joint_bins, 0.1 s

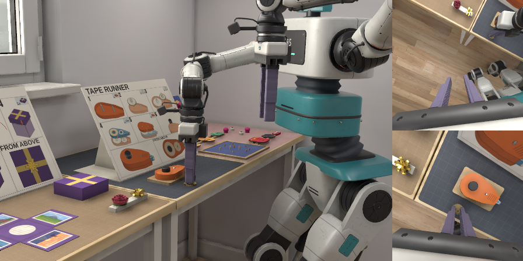R joints 76 5 -92 79 -103 84 101, 447 34 21, 0 0 -100, -44 -90 0, 14. L joints -20 120 32 125 -62 81 -145, 340 299 247, 0 0 -100, -20 -98 0, 38. Torso joints 299. Base. Camera 800 1308 423, -27 -94 -19, -96 27 2

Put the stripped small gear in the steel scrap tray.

128 128 128 128 128 128 128 0 128 128 128 128 128 128 128 76 128 128 128 128
